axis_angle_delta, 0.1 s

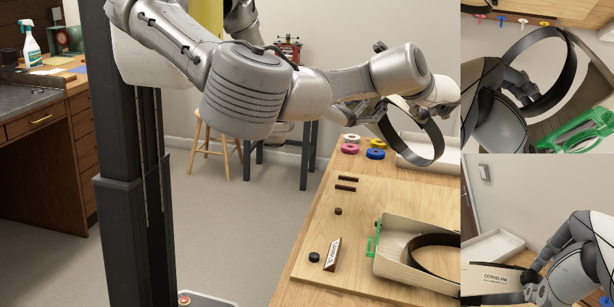R 627 -2 1151, -13 61 -78, 88 43 19, 7, tips 16 35 134, 18 67 136, 7 49 67, -11 46 60. L 503 110 1152, 65 61 46, -73 34 59, 66, tips 12 -9 134, 26 -90 135, 7 -93 135, -11 -47 60. Base. Camera 571 -1009 1466, -33 85 -40, 93 36 0

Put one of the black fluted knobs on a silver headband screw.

right position: -0.1 0.1 0.0; rotation: -0.25 0.87 -0.43 0.6; gripper: 0.0; thumb: -0.2 1.5 -0.5; index: 0.2 -1.5 -0.4; middle: 0.0 0.0 0.0; ring: 0.0 0.0 0.0
left position: 0.0 0.0 0.0; rotation: -0.30 -0.89 -0.34 0.1; gripper: 5.2; thumb: 0.5 -4.7 -1.1; index: -0.3 2.5 -0.4; middle: -0.1 2.4 -0.5; ring: 0.0 0.0 0.0
base: 0.0 0.0 0.0
